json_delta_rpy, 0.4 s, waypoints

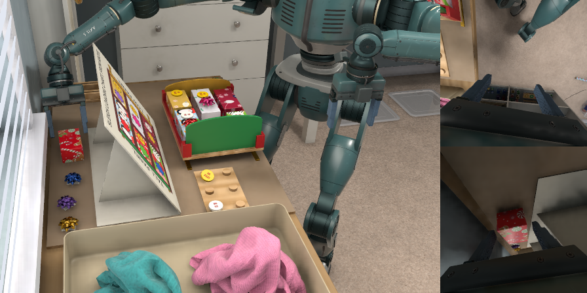R 580 -486 54, 39 43 -81, -74 67 0, 76. L 328 201 181, -1 0 -100, -60 80 0, 90. Base. Camera 1417 414 817, -73 -38 -56, -48 87 4

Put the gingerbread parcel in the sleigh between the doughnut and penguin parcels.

{"right": {"position": {"x": 5.0, "y": 5.6, "z": -6.4}, "rotation": {"roll": -0.1, "pitch": -0.1, "yaw": 0.0}, "grip": 0.42}, "left": {"position": {"x": -0.1, "y": 0.0, "z": 0.0}}}
